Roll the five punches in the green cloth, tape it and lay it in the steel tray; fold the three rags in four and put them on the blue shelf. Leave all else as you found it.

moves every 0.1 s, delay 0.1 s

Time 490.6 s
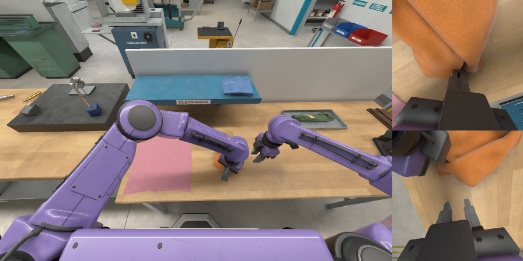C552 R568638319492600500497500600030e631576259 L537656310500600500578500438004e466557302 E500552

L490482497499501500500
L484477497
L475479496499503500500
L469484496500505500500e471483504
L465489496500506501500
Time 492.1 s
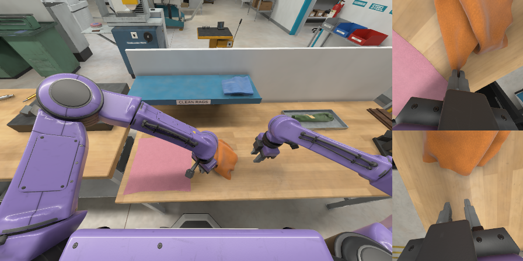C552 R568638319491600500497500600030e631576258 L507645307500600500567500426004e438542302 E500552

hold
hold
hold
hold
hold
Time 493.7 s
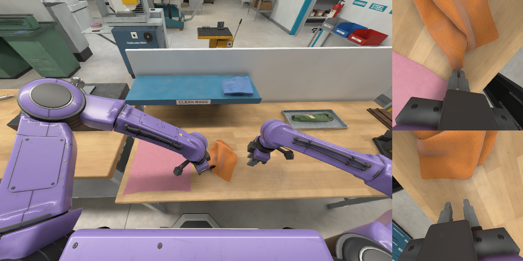C552 R561638314494600501534501594027e629576262 L506644307518598504539496408004e424547303 E500552

R484502491499522499500 L500499499504519490500
R484503491499521499500 L500499500504518490500e474517498
R483504492499521499500e494504513 L500499499504516491500
R481505492499521498500e493505516 L500499500503513492500
R478507492499522498500e491506519 L500499500502510494500
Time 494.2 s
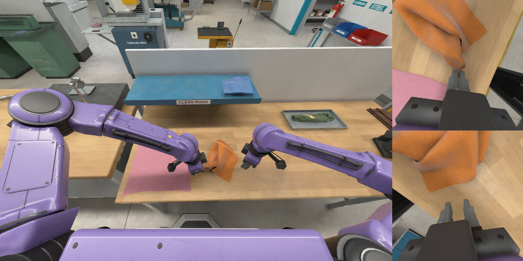C552 R554640311496600501560502580027e627577267 L506644307531595503515498401004e415553302 E500552

R476508492499522498500e488507522 L499500500502507496500
R474510493499522499500 L499500500501505498500
R473511493499522499500 L499500500501503498500
R473512494499522499500 L500500500501503499500
R474511495499521499500 L500500500501503498500
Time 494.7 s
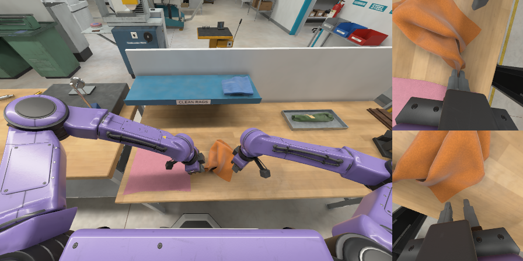C552 R545643308499600500581501559027e622580276 L506644307536593502507499400004e412555301 E500552

R478510495500518499500
R483507496500514499500 L500500500500502499500
R489505498
R494502499
hold
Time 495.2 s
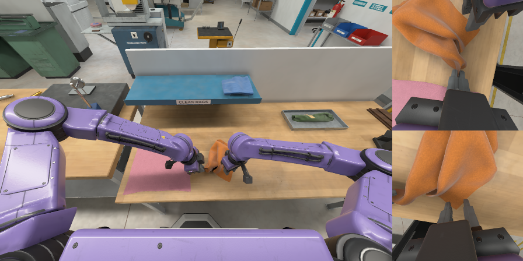C552 R538646306500600500591500541027e617581283 L506644307537593501504500400004e411555301 E500552

hold
hold
R500504499500501500500
R500510498500503500500
R500517496500505500500
R500522495500506500500e499512498
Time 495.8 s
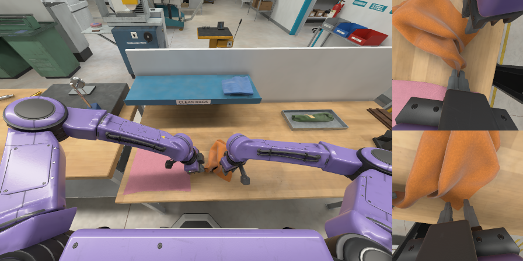C552 R537650306500600500593500538027e617582283 L506644307537593501504500400004e411555301 E500552

R500521495500505500500e500513497
R500517495500504500500
R500510497
hold
hold
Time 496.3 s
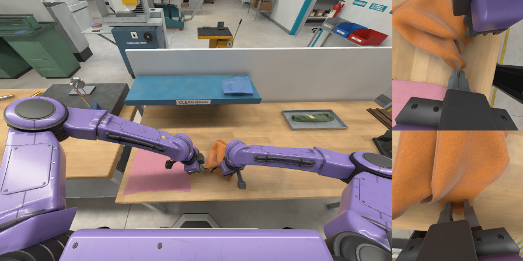C552 R537655304500600500594500534027e616585282 L506644307537593501504500400004e411555301 E500552

R499501500
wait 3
R500501500
R500502500
hold
R500503499
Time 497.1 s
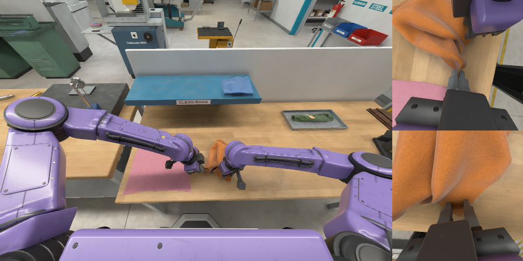C552 R537656304500600500594500534027e616586282 L506644307537593501504500400004e411556301 E500552

R500503499
R500503499
R500502500
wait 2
R500502500500500500497
hold
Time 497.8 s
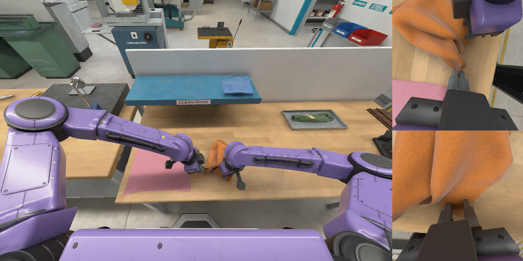C552 R537657304500600500594500534025e616586282 L506644307537593501504500400004e411556301 E500552

R500502500500500500497
hold
R501502500500500500497
hold
R501502500500500500497
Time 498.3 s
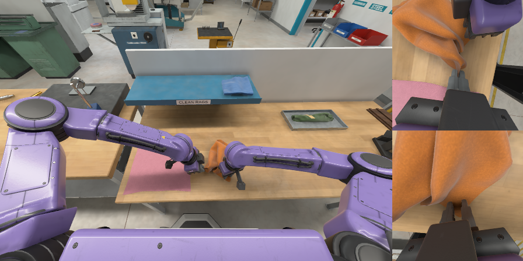C552 R537657304500600500594500534019e616586282 L506644307537593501504500400004e411556301 E500552

hold
R500502500500500500497
hold
R500503500499500500497
hold
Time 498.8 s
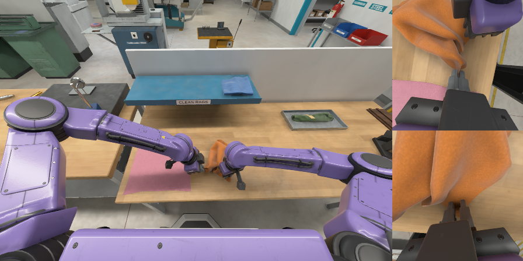C552 R537657305500600500594500534011e616586282 L506644307537593501504500400004e411556301 E500552

R500502500500500500497
R500502500500500500500 L500500500
R501502500500500500497
hold
hold
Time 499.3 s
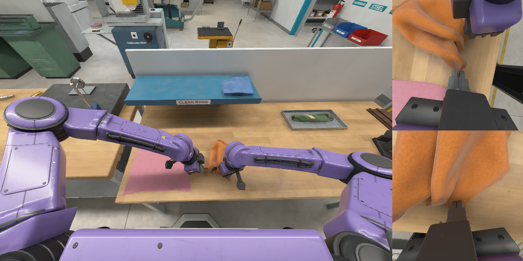C552 R537657305500600500594500534000e616586282 L506644307537593501504500400004e411555301 E500552

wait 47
R500498500
R500495500
R500492501
R500490501
R500492501500500499500
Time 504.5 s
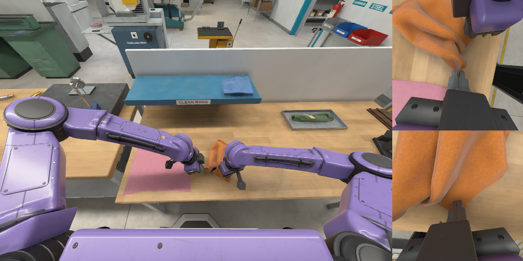C552 R537655304500600500594500534000e616585282 L506644307537593501504500400004e411555301 E500552

hold
hold
hold
hold
R499499502500500500540
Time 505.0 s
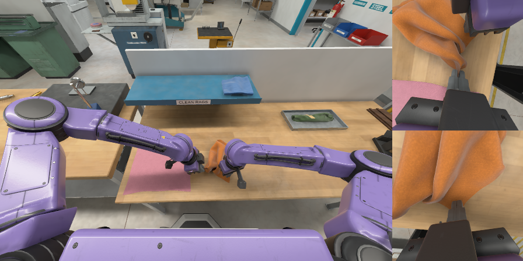C552 R537654305501600500594499534000e616584283 L506644307537593501504500400004e411555301 E500552

R499498504500500500540
R498497506500500501533
R497498507
R498502506
R499506504
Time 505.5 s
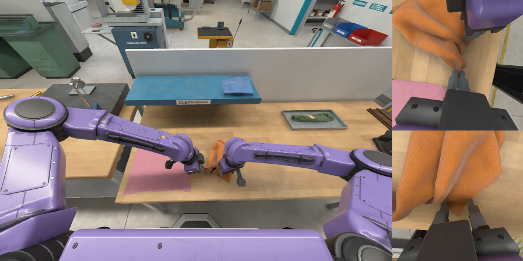C552 R536653307500600500594500534044e616584283 L506644307537593501504500400004e411555301 E500552

R499508502
R500507500
hold
R500502500
hold
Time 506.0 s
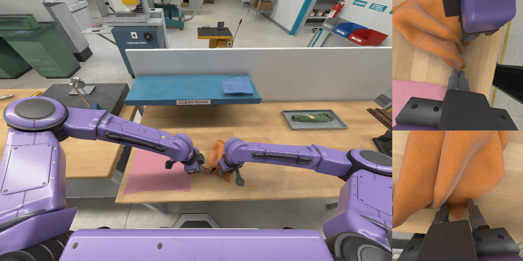C552 R536655307500600500594500534044e615585284 L506644307537593501504500400004e411555301 E500552

hold
R500501500
R500502500
R500503500
R500503500
R500503500
R500503500
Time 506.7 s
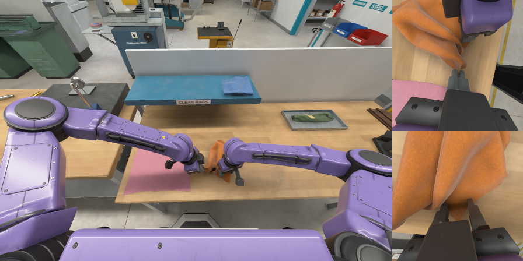C552 R536656307500600500594500534044e615585284 L506644307537593501504500400004e411555301 E500552

R500503500
R500503500
hold
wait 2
R500503500500500500497
hold
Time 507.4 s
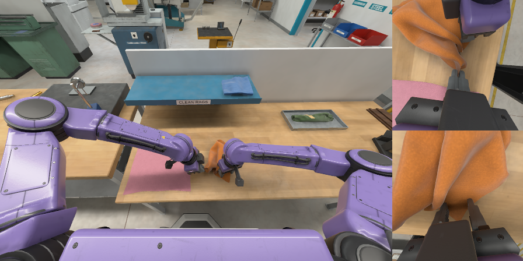C552 R536657307500600500594500534044e615585284 L506644307537593501504500400004e411556301 E500552

R500502500
R500502500500500500497
hold
R500502500500500500497
hold
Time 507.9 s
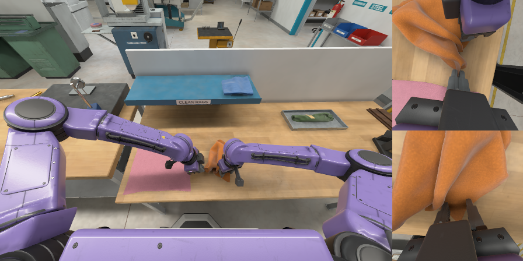C552 R536657307500600500594500534036e615585284 L506644307537593501504500400004e411555301 E500552

R500502499500500500497
hold
R501502500500500500497
hold
R501502500499500500497
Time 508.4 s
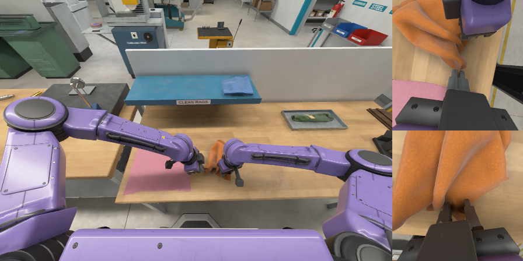C552 R536657307500600501594500534030e615585284 L506644307537593501504500400004e411555301 E500552

hold
R500502500499500500497
R500503500500500500500
R500502500500500500497
hold
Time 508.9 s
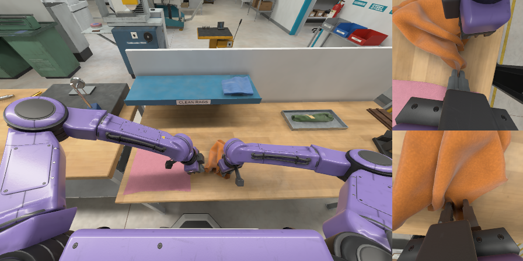C552 R536657307500600500594500534022e615585284 L506644307537593501504500400004e411555301 E500552

R500502499500500500497
hold
R500503499500500500497
hold
R500502500500500500497
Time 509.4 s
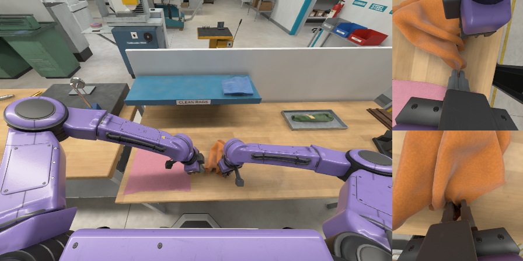C552 R536657307500600500594500534017e615585284 L506644307537593501504500400004e411555301 E500552

hold
R500502500499500500497
hold
R500503500500500500497
R500503500500500500500
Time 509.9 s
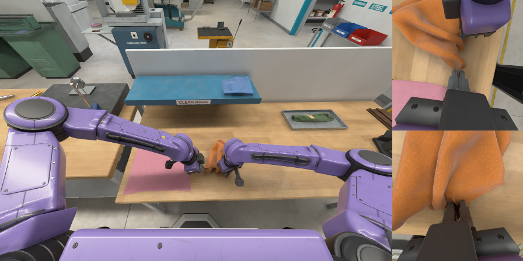C552 R536657307500600500594500534012e615585284 L506644307537593501504500400004e411555301 E500552

R500502500
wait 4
R500503500
hold
hold
R501502500
hold
hold
hold
R500503500500500500497
hold
hold
R500502500
hold
hold
R500502500500500500496
hold
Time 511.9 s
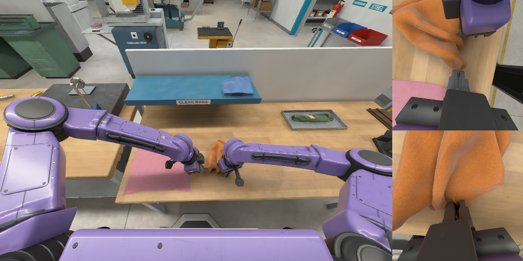C552 R536657307500600500594500534011e615585284 L506644307537593501504500400004e411555301 E500552

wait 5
R500501500
hold
hold
R500502500
hold
hold
R500498500
R501496500499499500500
R502492500499498500504
R502489500500497500500
R502486500500496500500
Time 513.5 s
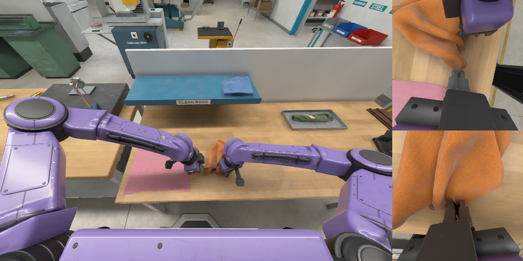C552 R536655307500600500593500536011e615584284 L506644307537593501504500400004e411555301 E500552

R502485500500496499500
R501487500500496499500
R501490500
R500494500
hold
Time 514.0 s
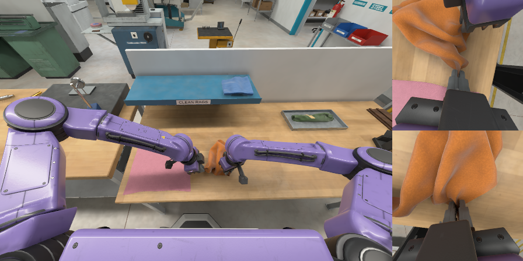C552 R537650307500600500592500540011e616581284 L506644307537593501504500400004e411555301 E500552

hold
hold
hold
R503494501500496500500 L500496501
R506488503500492500500 L501491503500500501500
R511480506500486501500 L501484506
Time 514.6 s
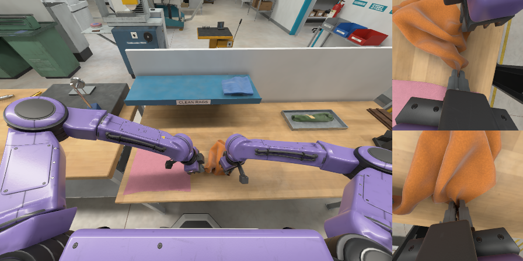C552 R537649307500600500591500542011e617580283 L506644307537593501504500400004e411555301 E500552

R514475508499482501500e509493489 L502479508500500502500
R516471510500480500500 L502476508500501503500
R517469511500478500500 L502475509500501503500
R517468511500478500500 L502474509500501503500
R517468511500478500500 L502473510500500503500e502489497
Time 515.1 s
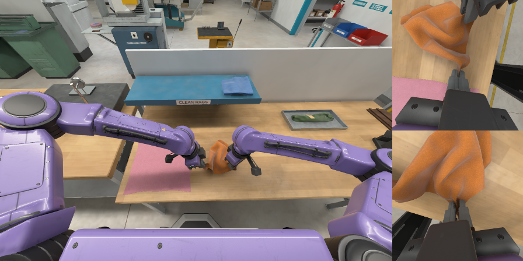C552 R543639311500600500578500563011e621576278 L507636310534594501503500400004e412550300 E500552

R516467512500478500500 L502472511500500503500
R516467513500479500500 L502471512500500503500
R516464516500480501500 L503468515500500503500
R517461518501482503500e506492490 L504464517500500503500
R516459520501483504500 L504461520500500503500
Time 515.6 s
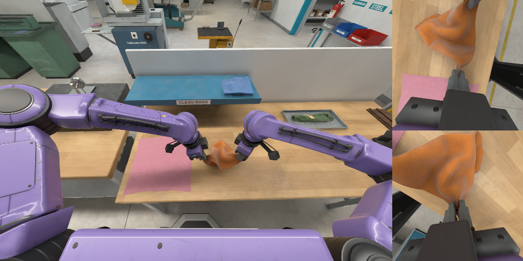C552 R549626316499600500557501582010e623572275 L508624315531595501503500400004e413545298 E500552

R516458522501484504500 L504460520500500503500
R515458522501484504504 L504459521500500504500e510487497
R515457523501484504500 L505459521
R515457523502484504504 L505458522500500503500
R515457523502484504500 L505458522500500503500
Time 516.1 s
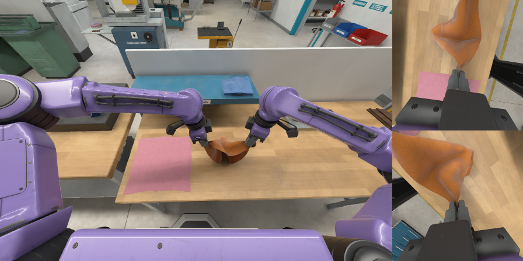C552 R555609325493600501537502593008e624568273 L509608323526596501503500400004e417539297 E500552

R515457522502485504500 L505458522500500504500
R515458522501485504504 L505458522500500504500e518487498
R515457522501485504500 L505458522500500504500e519489499
R515457522501484504500 L504458522
R515457522502484504500e492490510 L504458522500500503500
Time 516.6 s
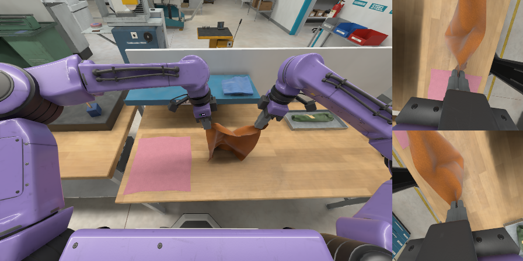C552 R561592333487599500517502599002e622563275 L511592332521598501503500400004e424534296 E500552

R514459522502484504500e490490512 L504459521500500503500
R512465518502487503500 L504465517500500503500
R510473514501490502500 L503473514
R506483509 L502483509
R503491505500496501500
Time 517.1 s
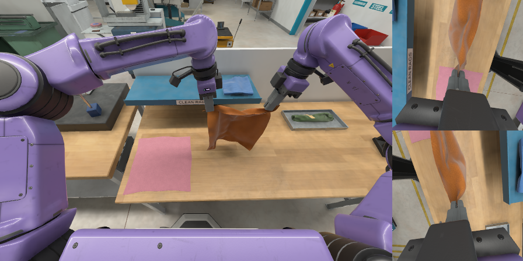C552 R566578341483598499498501600002e619559279 L513578339518598501503500400004e431531295 E500552

R501496502
R500499500500499500500
hold
hold
hold
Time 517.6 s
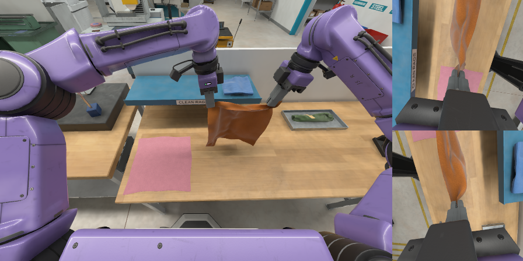C552 R567577342482598499496500600002e619559279 L513577340518598501503500400004e432530295 E500552

hold
hold
hold
hold
hold
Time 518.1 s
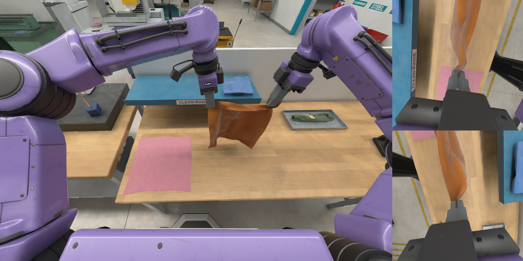C552 R567577342483598499496500600002e619559279 L513577340518598501503500400004e432530295 E500552

hold
hold
hold
hold
hold
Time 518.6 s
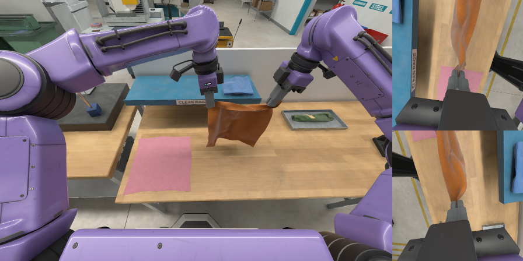C552 R567577342483598499496500600002e619559279 L513577340518598501503500400004e432530295 E500552

hold
hold
hold
hold
hold
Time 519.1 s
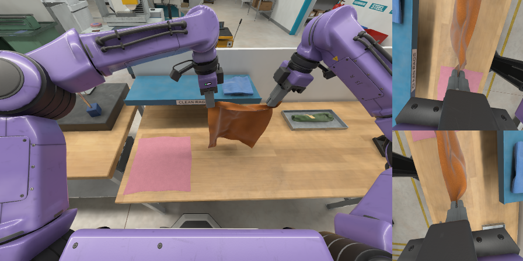C552 R567577342483598499496500600002e619559279 L513577340518598501503500400004e432530295 E500552

hold
hold
hold
hold
hold
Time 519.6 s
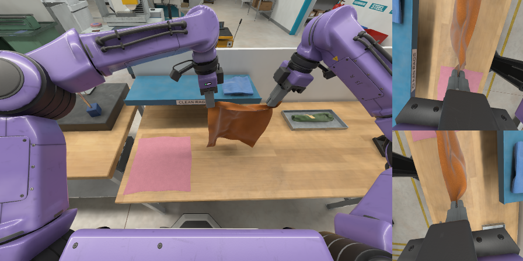C552 R567577342483598499496500600002e619559279 L513577340518598501503500400004e432530295 E500552

hold
hold
hold
hold
hold
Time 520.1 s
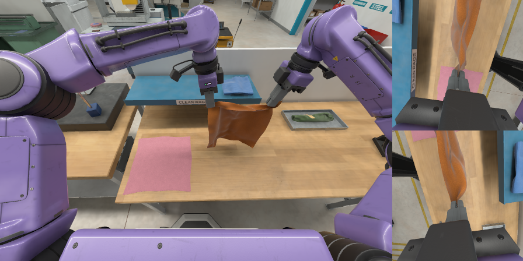C552 R567577342483598499496500600002e619559279 L513577340518598501503500400004e432530295 E500552

hold
hold
hold
hold
R500499501
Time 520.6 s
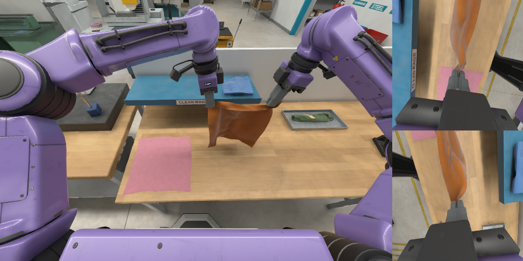C552 R567577342483598499496500600002e619559279 L513577340518598501503500400004e432530295 E500552

R501499506 L499499506
R502499512 L498499512
R505499521 L497499522
R506499529501501500500 L496500529
R507500534 L495500534500500501500
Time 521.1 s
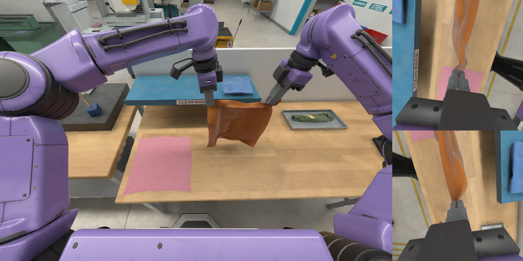C552 R568577346482598499496501600002e616558282 L512576344518598500503500400004e434532297 E500552

R507501536e482502520 L495502536
R506504535e480503522 L496503536
R505506535e479504521 L496505536
R503508535e476503523 L497507536
R502509535 L497509535
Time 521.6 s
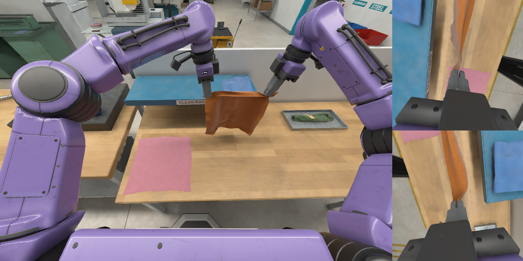C552 R569578359482598499497500600002e608559290 L511578357518598500503499400004e443537300 E500552

R501508530 L497509530
R502507523 L497507523
R502505514 L497504514
hold
hold
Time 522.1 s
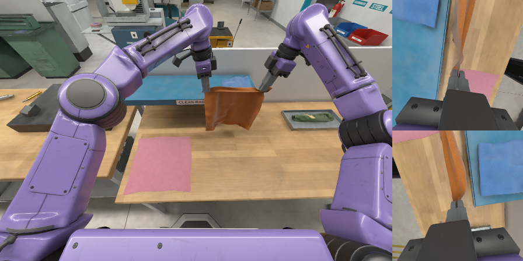C552 R569580369482598499497500600002e602559295 L511580367518598500503499400004e451543301 E500552

hold
L498500501
hold
hold
hold
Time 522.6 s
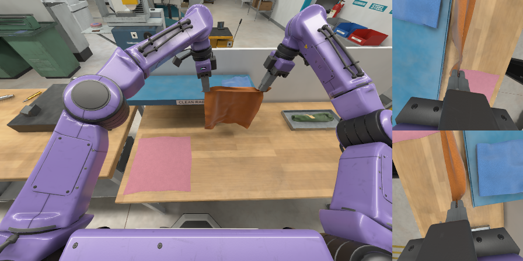C552 R569581369482598500497500600002e602559295 L511580367518598500503500400004e452543301 E500552

hold
hold
hold
hold
hold
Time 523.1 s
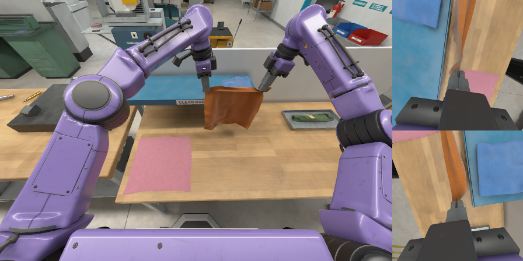C552 R569581369482598500497500600002e602559296 L511581367518598500503500400004e452543301 E500552

hold
hold
hold
hold
hold
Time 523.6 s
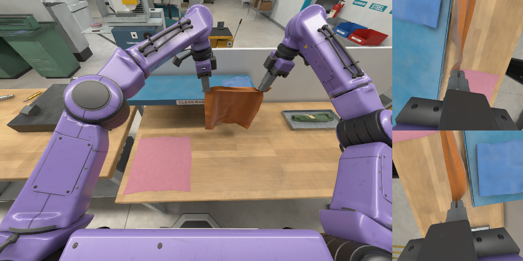C552 R569581369482598500497500600002e602559296 L511581367518598500503500400004e452543301 E500552

hold
hold
hold
hold
hold
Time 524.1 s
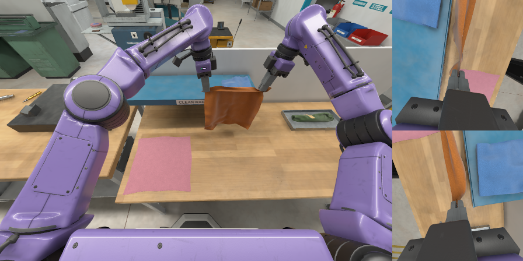C552 R569581369482598500497500600002e602559296 L511581367518598500503500400004e452543301 E500552

hold
hold
hold
hold
hold
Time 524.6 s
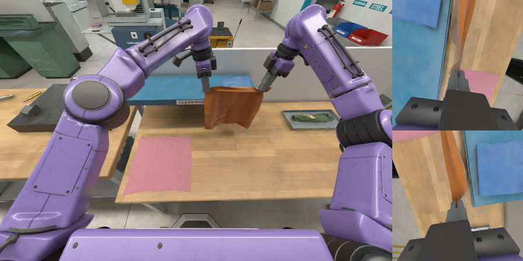C552 R569581369482598500497500600002e602559296 L511581367518598500503500400004e452543301 E500552

hold
hold
hold
R502505496502500499500 L498505497503500501500
R502512493505500498500 L498512493505500501500
R502520486507500498500 L498520487507500501500e463491500
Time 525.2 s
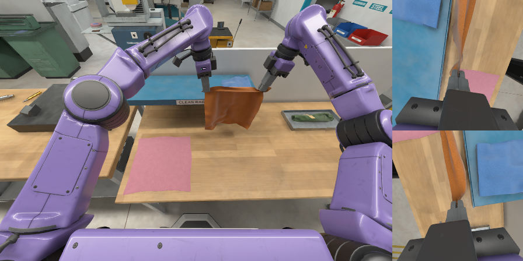C552 R569582369482598501497498600002e603560294 L511582367517598502503502400004e449542301 E500552

R502526480508500498500 L498525480508500500500e458491499
R502528474508500499500 L499527474508500500500e459491498
R503528471507500499500e532524472 L499528470507500500500
R503527469505500500500 L499528468506500501500
R503527468504500500500 L499527468
